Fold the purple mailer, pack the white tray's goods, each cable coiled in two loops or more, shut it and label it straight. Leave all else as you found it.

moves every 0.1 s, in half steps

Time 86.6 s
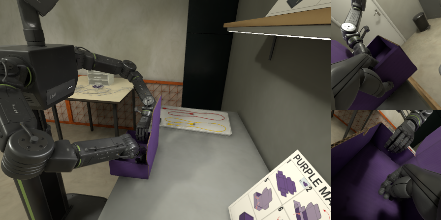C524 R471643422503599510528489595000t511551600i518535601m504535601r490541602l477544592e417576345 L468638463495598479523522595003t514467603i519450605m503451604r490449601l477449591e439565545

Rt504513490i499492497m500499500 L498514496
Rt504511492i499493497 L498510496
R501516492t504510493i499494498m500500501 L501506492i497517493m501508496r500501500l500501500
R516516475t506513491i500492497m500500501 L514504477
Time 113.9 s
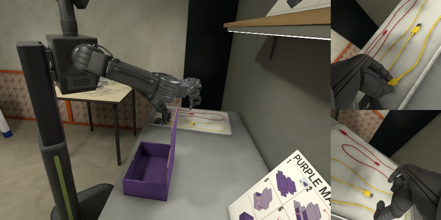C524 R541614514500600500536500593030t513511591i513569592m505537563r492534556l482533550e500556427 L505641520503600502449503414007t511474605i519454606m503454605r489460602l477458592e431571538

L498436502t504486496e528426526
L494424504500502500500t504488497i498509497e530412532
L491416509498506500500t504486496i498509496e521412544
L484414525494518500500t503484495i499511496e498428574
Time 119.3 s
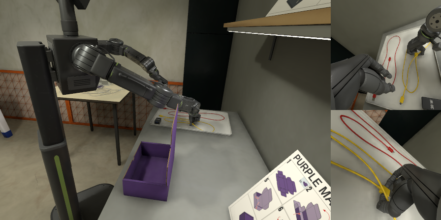C524 R544645521500600500537500593006t515525590i515550591m505537553r492534548l482534544e493571448 L496599539503598482409495459012t513479607i518440609m505468590r491467592l480461588e414535582

Rm500501499r499501499l500501499 Lt501532499i497467497m501500469r502505462l506511466
Lt501526496i496479495r500497473l501502468
Lt500516497i497489497m500497494r499496488l499498482
Lm500498497
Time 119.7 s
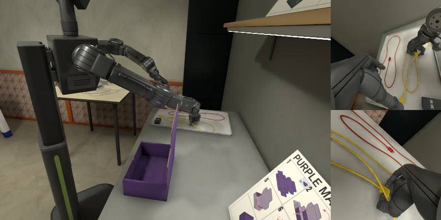C524 R544645521500600500537500593006t515525590i515550591m505538553r491535547l482535543e493571448 L496599539503598482409495459057t513509604i514413605m505465565r492468558l483468553e414535582

Ll500500498
Lm500499498r500500499
L496508502502494500500t500495501i499505501m500499499r500498498l500499498
L496528506504486502500t500491500i499510499
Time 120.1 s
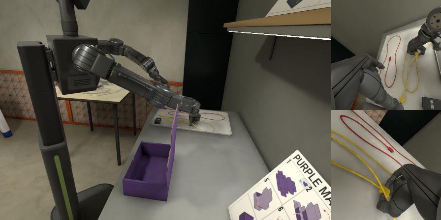C524 R544645521500600500537500593006t515525590i515550591m505538553r491535547l482535543e493571448 L496599539503598482410495457056t513508604i513415605m505464562r492467556l483467551e414535582

L493544508506476502500t500488496i500515491
L493556510508470503500t500487488i500513486
L493558510510468503500t500489488i501510489
L493560512510468505500t501489491i501509495
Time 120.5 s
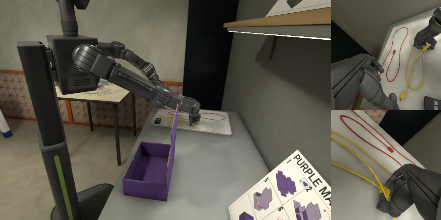C524 R544645521500600500537500593006t515525590i515550591m505538553r491535547l482535543e493571448 L495608541503599487418495443031t513491593i513432592m505463562r492466556l482467550e416540580

L493560510510468505500t501489496i501510499e526532472
L493560512510468505500t501490499i501505500e526532470
L493560510510468503500t500496499i500505500e527532468
L493560512510468503500i500503500
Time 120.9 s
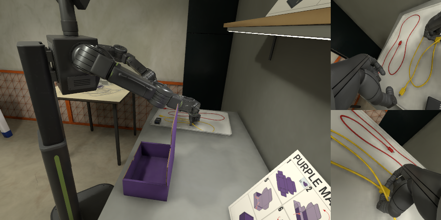C524 R544645521500600500537500593006t515525590i515550591m505538553r491535547l482535543e493571448 L494618543503600492429496430017t514482591i514441592m505463562r492466556l482467550e420545575

L493560512510466503500
L493560512508466505500t500499500
L493560510508468505500t500499500i500502499e523540460
L493560510510468505500t501497499i501504498m500500499r500500499l500500499e525530456
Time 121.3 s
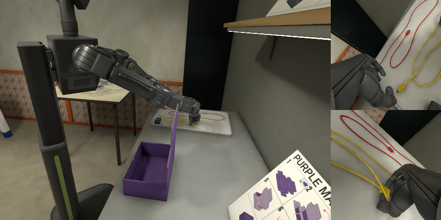C524 R544645521500600500537500593006t515525590i515550591m505538553r491535547l482535543e493571448 L494628545501600497443498418015t514481590i514443591m505463562r492466556l482467550e423551570

L493550508508474503500t500499500i500501500m499500500r499500500e527516460
Lt500499500i499498501m500500501
L496514504504492500500t500499501i499498501m500500501
L496502502502496500500
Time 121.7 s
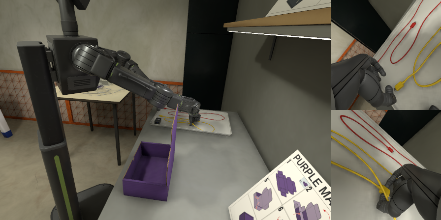C524 R544645521500600500537500593006t515525590i515550591m505538553r491535547l482535543e493571447 L493633546500600500451500413013t514479590i514443591m505463563r491466555l482467550e427553565

L496500502
hold
hold
L500534500500496500500
L500564498500494500500
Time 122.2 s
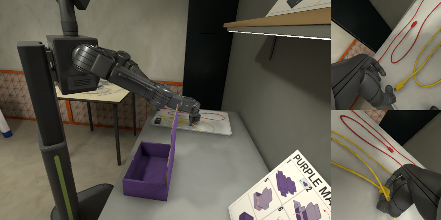C524 R544645521500600500537500593006t515525590i515550591m505538553r491535547l482535543e493571447 L493634546500600500452500412013t514479591i514443591m505463563r491466555l482467550e427554565

L500576498500494500500l500500501
L498566498
L496542498
L496522500
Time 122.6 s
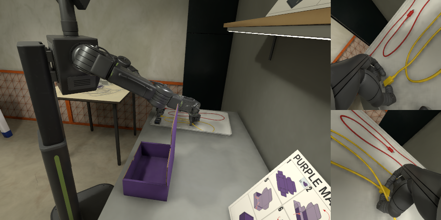C524 R544645521500600500537500593006t515525590i515550591m505538553r491535547l482535543e493571447 L493645546499600500454500411013t514479591i514443591m505463563r491466556l482467550e427562560

hold
Lt500497500i500503500
Lt501495500i501505501
hold
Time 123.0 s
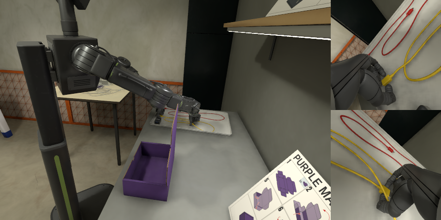C524 R544645521500600500537500593006t515525590i515550591m505538553r491535547l482535543e493571448 L493646546500600500454500411010t514477591i515445591m505463563r491466556l482467550e427562559

Li500505500
Li500505500
Lt500499500i501505500
Lt500498500i501505500
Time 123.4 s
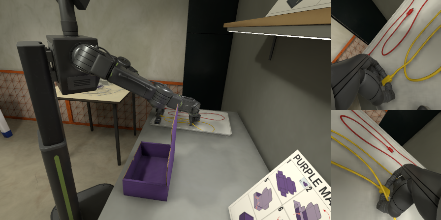C524 R544645521500600500537500593006t515525590i515550591m505538553r491535547l482535543e493571448 L493646546500600500454500411004t515474591i515450591m505463563r491466556l482467550e427562559

Lt500501500i500501500
Lt500498498i500502498m500500498r500500498l500500498
Lt500495497i500504497m500500497l501500498
L498500500r500500497
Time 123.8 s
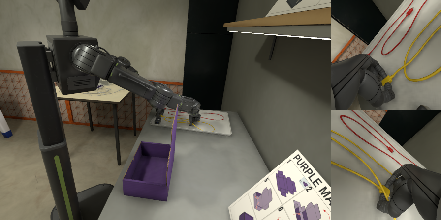C524 R544645521500600500537500593006t515525590i515550591m505538553r491535547l482535543e493571448 L493646546500600500454500411003t515473590i515451591m505463561r491466554l482467549e427562559

Lt501494498i501505498m500500497l501500498
Lr500500498
Lm500500497r500500498l500500498
Lr500500498l500500498
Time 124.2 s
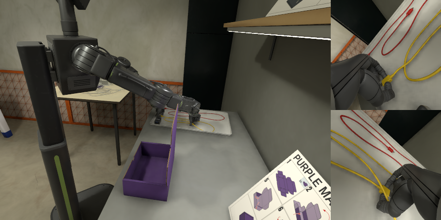C524 R544645521500600500537500593006t515525590i515550591m505538553r491535547l482535543e493571448 L493646546500600500454500411003t515473590i516451591m505463557r491466552l482467547e427562559

hold
Lm500500497r500500498l500499498
hold
L498498500r500499498l500499498
L498488500m500499498r500499498
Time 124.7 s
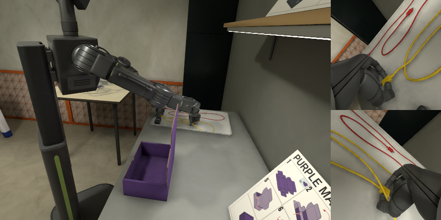C524 R544645521500600500537500593006t515525590i515550591m505538553r491535547l482535543e493571448 L493646546500600500454500411003t515473590i516451591m505463554r491466549l482466544e427562559

L498472502e503480508
L493450508e500464522
L491428513e495452536
L486412521e493436544
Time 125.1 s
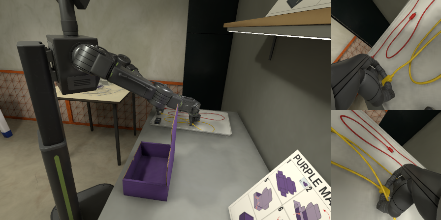C524 R544645521500600500537500593006t515525590i515550591m505538553r491535547l482535543e493571448 L493640546500600500454500411003t515473590i515451591m505462553r492466548l482466543e427558562

L486406523e495420542
L489428519e498434528
L491456511
hold
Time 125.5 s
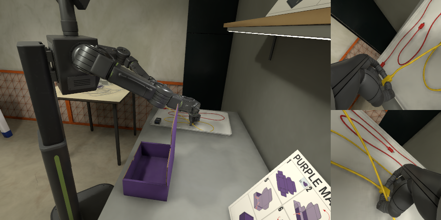C524 R544645521500600500537500593006t515525590i515550591m505538553r491535547l482535543e493571448 L491628549500600500454500411003t515473590i515451591m505462553r492466548l482466543e426547568

hold
hold
hold
R498492498502502504500 L475484534498506498500
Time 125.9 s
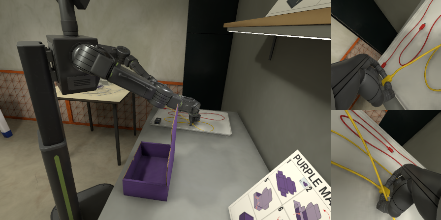C524 R544645521500600500537500593006t515525590i515550591m505538553r491535547l482535543e493571448 L491627550500600500454500411003t515473590i515451591m505462553r492466548l482466543e426547568

R498486498503504508500 L453466567496512498500e449452566
R498480498505506512500 L435452595494518498500e419438590
R496476500507508513500 L426446605494520498500e403432593
R496474498507508515500 L424446609494522498500e389442588
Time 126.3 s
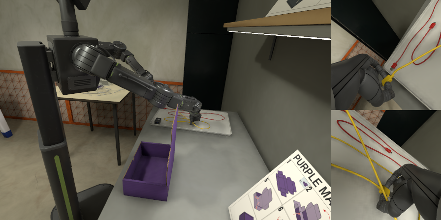C524 R545643521495600502540500592006t515525590i515550592m505538553r491535547l482535543e493571447 L484621562501600498447499415003t515473590i515451591m505462553r492466548l482466543e416538580

R496476498507508515500 L424446607494522498500e380448579
R498476496507508515500 L426446607494522498500t500496499i501506497r500499499l500499499e374454569
R498478498507508513500 L426446607494522498500
R498484498 L424446607494520498500
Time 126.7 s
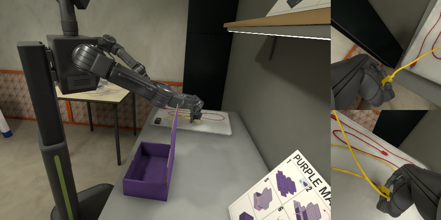C524 R544640521487599507544500590006t515525590i515550592m505538553r491535547l482535543e494570446 L472613580502600495437498422003t515473590i515451591m505462553r492465547l481465543e396530592

R496490498502504506500 L424446607494520498500e363484538
L424446607494522496500e362494528
L426446607494522496500e366500518
R498496498 L426446607494522496500e383492507
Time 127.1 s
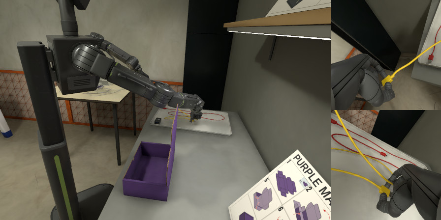C524 R544639521484599507545500589006t515525590i515550592m505538553r491535547l482535543e494570446 L460604597503600491428496430003t515473590i515452591m505462553r492465547l481465542e373528598

L426446607494522496500e392496500
L426446607496522496500e400502494
L426444609496522496500e412506491
L426444609496522498500
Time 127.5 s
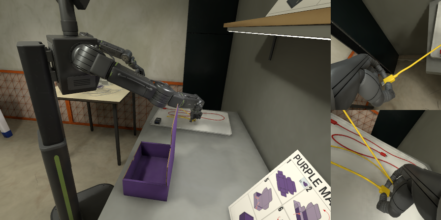C524 R544639521484599507545500589006t515525590i515550592m505538552r491535547l482535543e494570446 L449596614504599488421496439003t516473591i515452591m505462553r492465547l481465542e356528598

R498490496 L430438603496520498500
R498450496 L451410570498516498500
R496406496 L472382530502514496500
R482382497500502498500 L489362483515522493500
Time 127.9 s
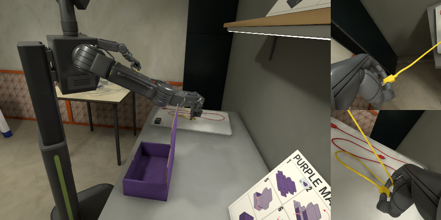C524 R544633521485599507545500589006t515525590i515550592m505538552r491535547l482535543e496567442 L441583628504599486415496447003t516473591i515452591m505462553r492465547l481465542e348528596

R462382495 L498360448527534490500
R440398493498504496500 L502364420539546487500
R424412494496506494500e517450441 L503368406547556486500
R416424496496506494500e512456449 L504372398551560484500
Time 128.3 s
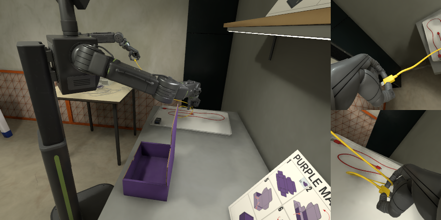C524 R537616521488599507547500588006t515525590i515550592m505538552r491535547l482535543e499559431 L441561618510599502406510467003t515473591i515452591m505462553r492465547l481465542e341526594

R412430495496506494500 L506374394554562482500
R410432495496506496500 L506376392554564482500
R410430495496506494500 L504382398551560484500
R410432497496506494500 L502414424537544487500
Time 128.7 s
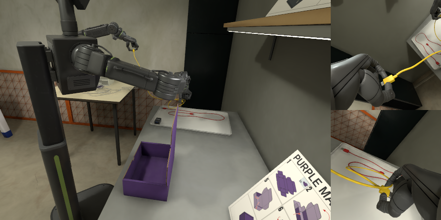C524 R524605520491600505550500586006t515525590i515550592m505538552r491535547l482535543e500553424 L442541603524594525403523505003t515473591i515452591m505462553r492465547l481465542e337525592

R410430497496506494500 L501452454521526494500
R410432497496508494500 L502480480508512497500
R410432497494508494500 L501494492
R412430497494506494500
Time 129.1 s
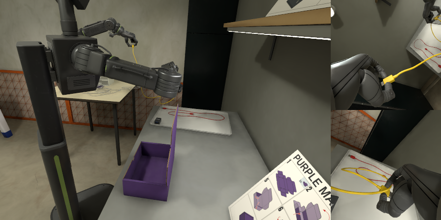C524 R510595520496600503554500584006t515525590i515550592m505538552r491535547l482535543e501550423 L443535598530590531405525518003t515473591i515452591m505462553r492465547l481465542e337525592

R410430497496506494500e509468519
R410430495496506494500e510454527
R414434495496506494500e512440531
R438452495e508448527 Le500490498
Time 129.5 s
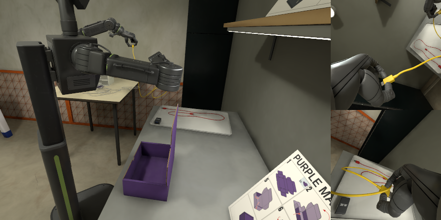C524 R497584520500600501557499582006t515525590i515550592m505538552r491535547l482535543e502544426 L443535598530590531405526518003t515473591i515452591m505462553r492465547l481465542e337525592

hold
R484488497498502500500
hold
hold
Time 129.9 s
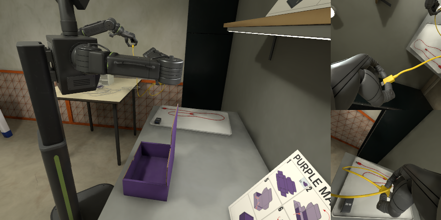C524 R492581520501600500558500582006t515525590i515550592m505538552r491535547l482535543e503540428 L443536598530590531405526518003t515473591i515452591m505462553r492465547l481465542e336524592

hold
hold
hold
hold
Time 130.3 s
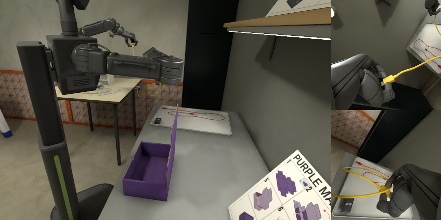C524 R492581520500600500558500582006t515525590i515550592m505538552r491535547l482535543e503540428 L443536598530590531405526518003t515473591i515452591m505462553r492465547l481465542e336524592

hold
B499499498
B497497491
B494493480
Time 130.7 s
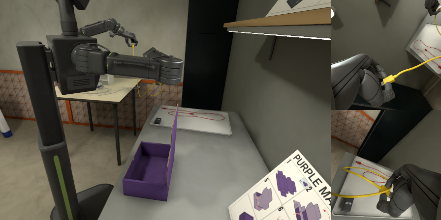C524 R493581518500600499559500581006t515525590i515550592m505538552r491535547l482535543e502540426 L444536597531590530405526519003t515473591i515452591m505462553r492465547l481465542e337524591

B490488468
Lt500494497i501505498r500499500 B485484456
B482481446
R499498492 B479479438
